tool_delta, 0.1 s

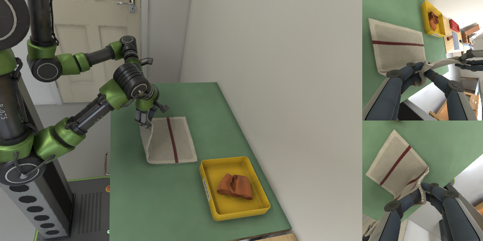R -51 596 580, 2 100 2, -50 3 -86, 0, tips 0 -5 145, 12 4 147, -12 5 147. L -80 610 767, 45 64 -62, -11 -65 -75, 0, tips 0 9 145, 12 -4 146, -12 -6 146. Base. Camera 1664, 8 70 71, 99 -12 0

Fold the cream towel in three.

R480522533498500497501t500532478i500475485m500473485 L461487511500490482500t500469480i500524486m500522487 B500500500
